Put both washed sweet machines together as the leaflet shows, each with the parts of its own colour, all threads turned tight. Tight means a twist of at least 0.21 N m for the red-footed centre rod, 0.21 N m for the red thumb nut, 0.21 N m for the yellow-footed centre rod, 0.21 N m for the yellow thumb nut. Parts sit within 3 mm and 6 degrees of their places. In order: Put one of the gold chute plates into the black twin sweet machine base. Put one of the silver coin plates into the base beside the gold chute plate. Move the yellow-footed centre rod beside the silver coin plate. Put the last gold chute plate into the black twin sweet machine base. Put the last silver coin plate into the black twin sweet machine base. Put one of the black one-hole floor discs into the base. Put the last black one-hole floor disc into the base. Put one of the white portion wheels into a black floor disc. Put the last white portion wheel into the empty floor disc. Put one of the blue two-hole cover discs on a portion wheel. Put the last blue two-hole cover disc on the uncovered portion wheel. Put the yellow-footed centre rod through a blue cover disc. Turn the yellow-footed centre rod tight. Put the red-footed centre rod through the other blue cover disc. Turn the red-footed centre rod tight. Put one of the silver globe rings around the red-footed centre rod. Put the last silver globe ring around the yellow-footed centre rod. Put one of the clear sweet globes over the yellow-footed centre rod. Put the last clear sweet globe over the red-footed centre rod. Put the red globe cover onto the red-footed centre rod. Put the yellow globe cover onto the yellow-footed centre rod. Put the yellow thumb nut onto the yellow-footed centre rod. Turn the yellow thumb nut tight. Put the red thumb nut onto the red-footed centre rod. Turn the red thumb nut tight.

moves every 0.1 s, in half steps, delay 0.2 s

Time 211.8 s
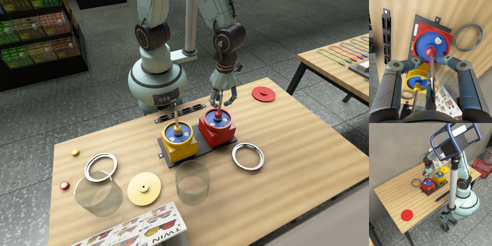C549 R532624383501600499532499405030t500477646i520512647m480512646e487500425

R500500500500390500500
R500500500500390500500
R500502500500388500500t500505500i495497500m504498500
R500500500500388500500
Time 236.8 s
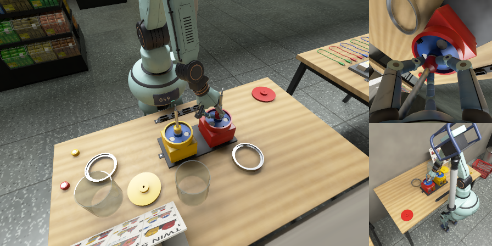C549 R532641382548588503451524584026t500479645i519509645m482511645e485506411

Rt500498500i501501500m498501500
R496496501502502499500t500496500i503502500m496501500
Rt500495500i505504500m494502500
Rt500494500i505504501m494503500
Ri504504501
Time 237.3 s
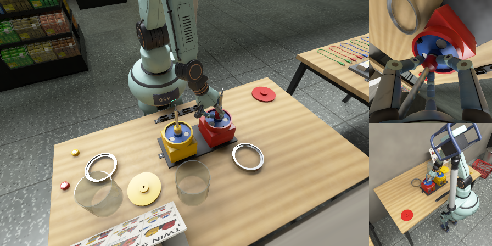C549 R532640382548588503452523585032t500475646i521510645m479513646e485506411

hold
hold
hold
hold
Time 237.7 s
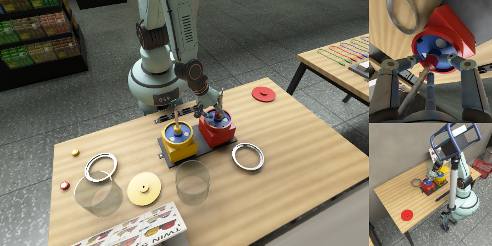C549 R532640382548587503452523585045t500469646i526514646m474515646e485506411

Rm500500501
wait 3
R500500500499492502500
R501500498497482503500
R503500497497470505500
R503500497498462507500
R501500498498460507500
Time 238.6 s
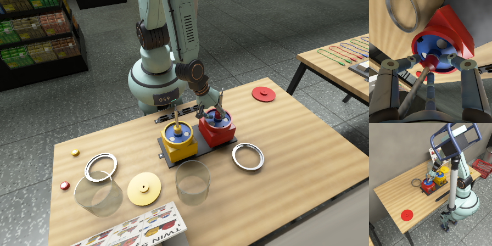C549 R532640382546588506444524580045t500469646i526515646m473516647e485506411

R501500498499460504500
R503500497501460502500
R503500497501460502500
R503500497501460502500
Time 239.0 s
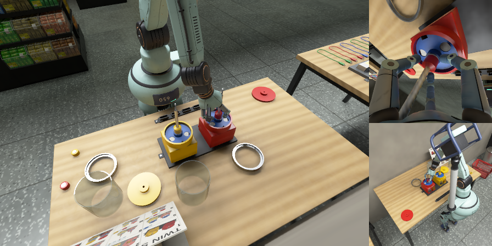C549 R532640382540590517424522562045t500469646i526515646m473516647e486508409

R503502497502460501500
R503502497504460499500
R504502499504458499500
R504502499503460497500
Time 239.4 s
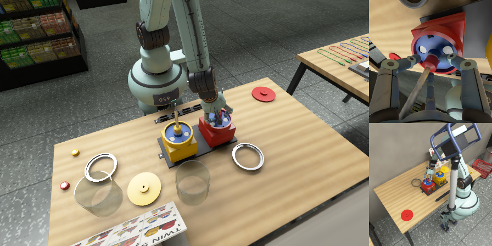C549 R532640382531590530408521533045t500469646i526515646m473516647e489511405

R501502498505462494500
R501500498505470496500
R501500498505480496500
R502500499503488497500
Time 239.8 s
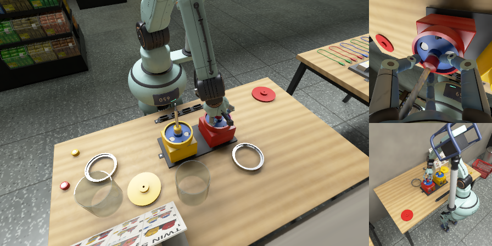C549 R533640382523588541403523505045t500469646i526515646m473516647e492515401

hold
hold
R500500500500498500500
R500500500500496500500t500505500i495498500m506497499
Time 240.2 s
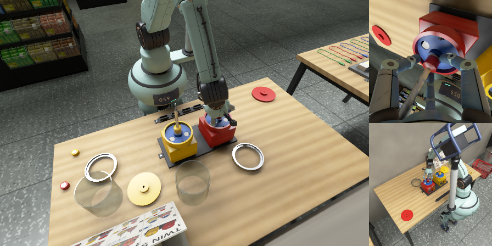C549 R533640382521587544403524498045t500469646i526515646m473516647e493517399

Rt500511500i490495500m511494499
Rt500511500i490495500m511494500
Rt500511500i499499500m509494500
Rt500503498i492495496m506496496
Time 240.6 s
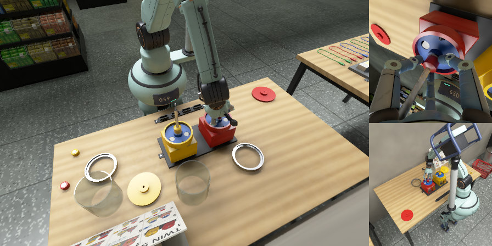C549 R533640382520587545403524496033t500476646i522513647m479512646e493517399

Rt500504497i490494495m507496495
Rt500504496i489494495m508495494
Rt500506497i489494495m509495495
R500498500499502498500t500507497i489494495m510494495
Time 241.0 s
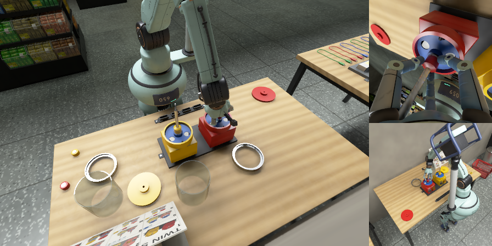C549 R533640382520587544403524496031t500477646i521512647m480512647e493517399

R500498500501504498500i488493495m511494495
R500500500502506499500t500508496i487492494m512493494
R500500500500508500500t500509496i486492493m513492493
R500500500500512500500t500510496i485492493m514492493
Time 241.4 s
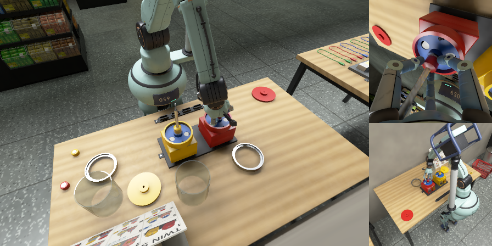C549 R533640382522587544403525498030t500477646i521512646m481512646e493517399

R500500500500516500500t500511495i484491492m515491492
R500500500500516500500i483491492m515490492
R500500500502516499500t500512494i482491491m516490491
R500500500502518499500t500513494i480492491m516488491
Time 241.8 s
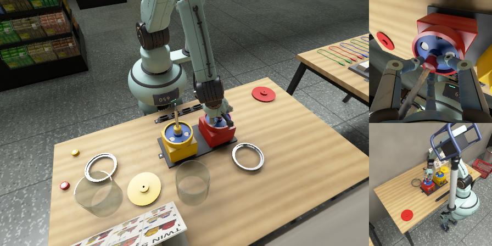C549 R533641382525587542403525508029t500478646i521511646m482512645e492516400

R500500500500518500500t500514493i479492490
R499500498500518500500t500515493i477492489m516486490
R499500498502518499500t500516492m517485489
R499500498502520499500t500517492i475493488m517484489
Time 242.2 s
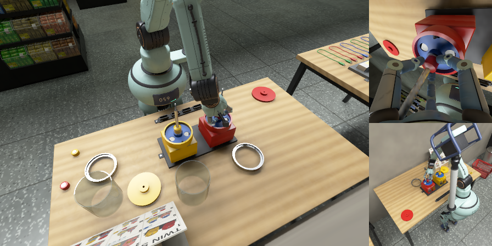C549 R532641382530587538405524520028t500478645i522509645m483513645e490514401

R500500500500520500500m518482488
R500498500500518500500t500518491i474493487m519481487
R500498500502518499500t500519490m519480486
R500500500502520499500t500520490i472494486m519478486
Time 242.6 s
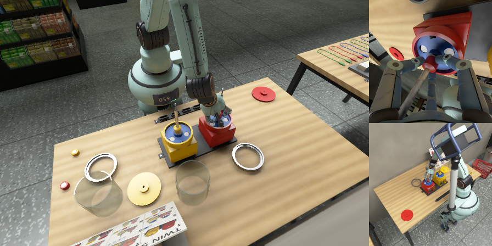C549 R532641382535587534409524532027t500478645i520508645m484514645e489513402

R500500500500520500500t500521489i471494485m519477485
R500500500500518500500i470495484m519475484
R500500500500518500500t500522488i469495483m519474483
R500500500500520500500t500523487i468495482m520473482
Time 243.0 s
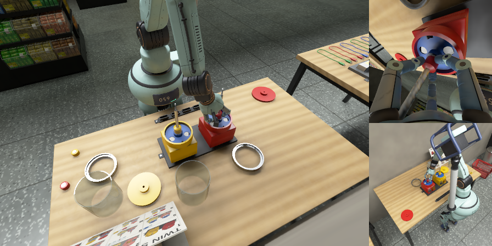C549 R532641382539587529414524544027t500478645i520507645m485515644e488512403

R500500500502520499500
R500500500502520499500t500525486i467495481m521471481
R500498500500520500500t500526485i466495481m521470480
R500498500500518500500i465495480m522469478
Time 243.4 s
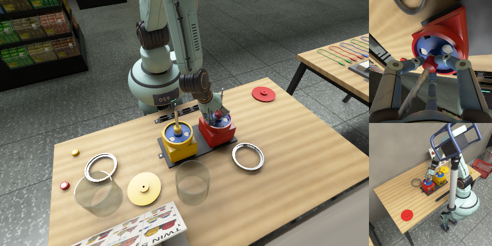C549 R532641382542587525419524553026t500478645i520507645m485514644e487510404

R500500500502514499500t501527483i465495479m522468477
R500500500502512499500
hold
Rt501528483i465497480m521467477
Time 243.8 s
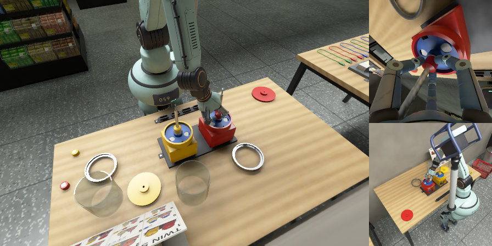C549 R532641382545587520425524562026t500478645i519506644m485514644e486509406

hold
R502498499t501528483i465498481m521466477
hold
Rt501522488i472495486m518472483
Rt500508497i491498497m507492497
Rt500499500i501500500m499500500
Rt500497500i502502500m497501500
Rt500495500i503503500m495501500
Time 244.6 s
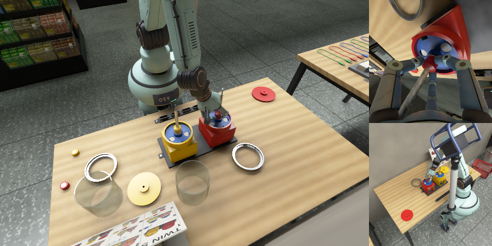C549 R532641382545587520426524563026t500477646i519507644m485515644e486509406

Rt500494500i505506501m492500501
Ri506508502m491500502
Rt500497501i504506502m493499502
hold
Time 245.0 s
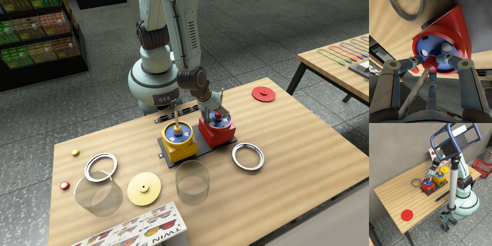C549 R532640382545587519427524564036t500472646i523510645m480517644e486509406

hold
R500490500
R500476500
R498460501
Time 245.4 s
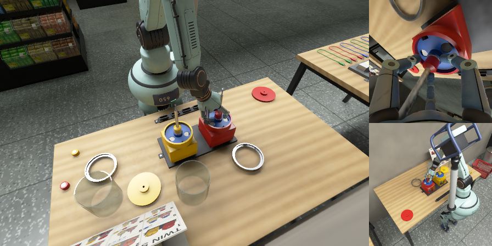C549 R532640382545587519427524564045t500469647i527515647m474516646e486509406

R498446501
R499422498
R501400498
R499388498
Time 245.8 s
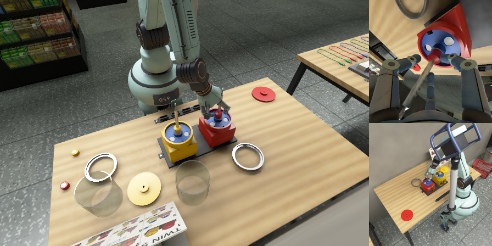C549 R532632382545587519427524564046t500469647i527515647m474516646e483505412

R503388495500498500500
R525420472491486507500
R552462448484474515500
R572518440481468520500
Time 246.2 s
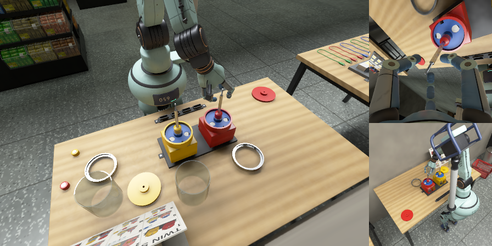C549 R532612381545587518427524564046t500469647i527515647m474516646e475497428

R581560441479464521500t500505500i496498500m504497500
R582580451478464519500
R584588459480466518500t500501500i499500500m500499500
R584590466483466520500t500507498i491495497m508495497
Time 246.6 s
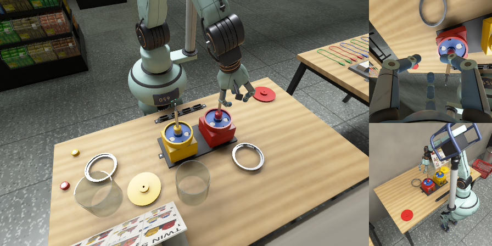C549 R545610369529595514412520542044t500470647i527515647m474515646e485502419

R582592468485466521500t500501500i498499500m501500500
R581596470487468520500
R576600474488470518500
R567604479492472515500
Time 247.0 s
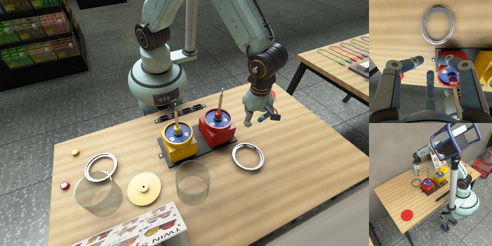C549 R563629361510599508402509516030t500477646i520512645m480511645e506518406

R557606481494476514500
R542600486495482510500
R529588492495488506500
R514562498
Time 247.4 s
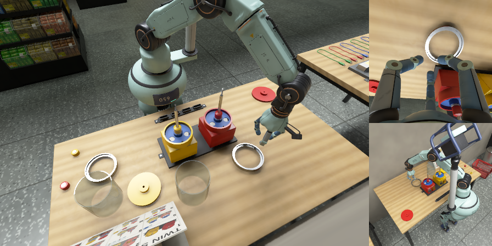C549 R577651355496600503400496495035t500475647i522513647m478513646e523541399

R504538501498496501500
R500518500
R500508500
hold
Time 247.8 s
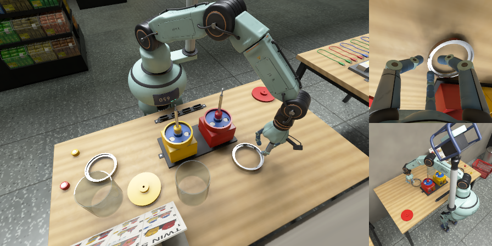C549 R581665354492600500401492489035t500475647i522513647m478513646e529553397

hold
hold
R497508497
R493520491
R491536490
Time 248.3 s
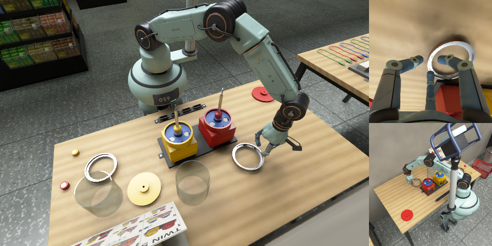C549 R581666354492600500401492489035t500475647i522513647m478513646e529553397

R491546492502502499500
R496540495
R499530496499500498500
R500514500i501500500
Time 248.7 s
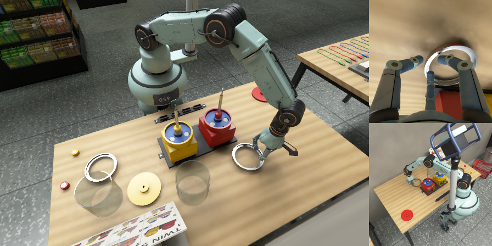C549 R580673352492600501401493489035t500475647i522513647m478513646e530558395

R498508501
Rt500504500i496497500m503497500
hold
Rm504497500
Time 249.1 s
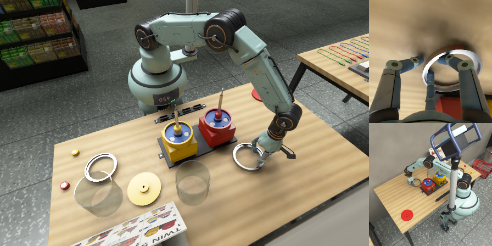C549 R580676352494600500401494489035t500476646i522513647m478513646e530560394

Rt500504500i495497500m504498500
Rm504498500
R496506501t500504501i495497500m504498500
Rt500503501i495497500m504498500
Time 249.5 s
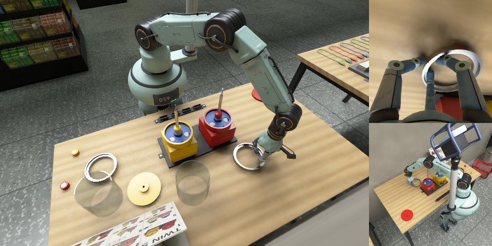C549 R580676352494600500401494489026t500479646i518510647m482511646e530560394

Rt500504500i495497499m504498500
Rt500499500i495497500m504497500
Rt500499500i495497500m504497500
Ri496497500m504497500
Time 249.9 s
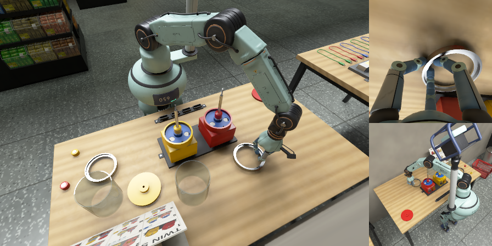C549 R580676352494600500401494489016t500482647i512507647m486509647e530560395

Ri495496499m504497500
Ri495496499m505497500
Ri499499499m505497499
Rm505497499
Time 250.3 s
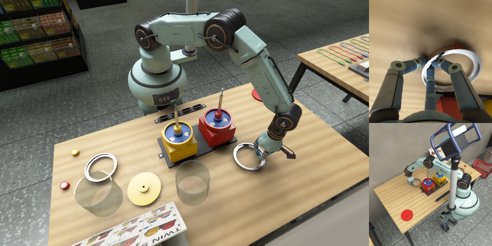C549 R580676352494600500401494489010t500481646i508505647m490506647e530560395

Rt500509496i488492492m511493492
Rt500518491i476485482m521487483
Rt500526485i469482473m529483473
Rt500524486m528484475
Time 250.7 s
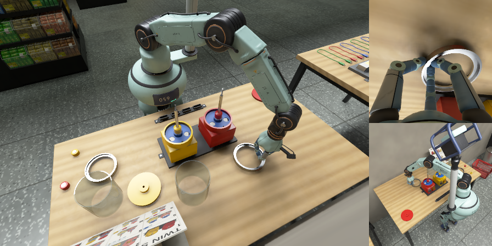C549 R580676352494600500401494489008t500481646i508505647m493505647e530560395

hold
Rt500523487
hold
hold
R498492501
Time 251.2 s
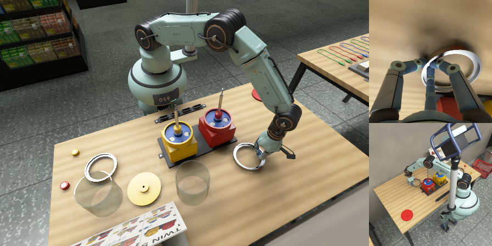C549 R580676352494600500401494489003t500483645i505503646m495503645e530561394

R498478501
R499450498
R498426501
R497408503
R497394503
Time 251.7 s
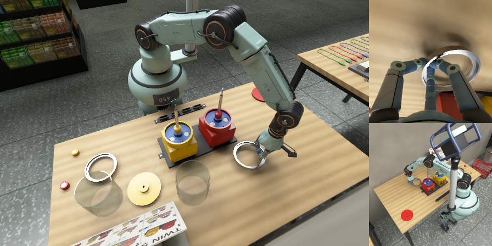C549 R580671352494600500401494489003t500483645i505503646m495503646e529557395

R495390506501498502500
R494388508
R493388512501498502500
R490390515501498502500
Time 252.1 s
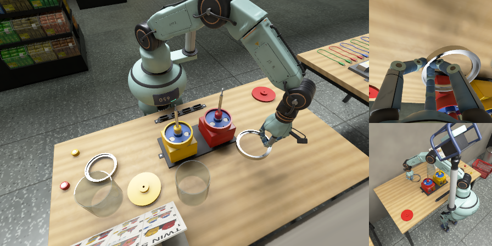C549 R579649352494600500401494489003t500483645i505503646m495503646e524542399

R485392521502496501500
R483394528502494501500
R477400536501494502500
R469406544501494502500
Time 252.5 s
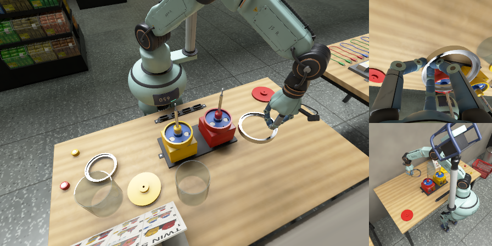C549 R577628355493600500401493487003t500483645i505503646m495503646e518528405

R460414555501492502500
R452426564501490502500
R441446571501490502500
R436472573501490504500
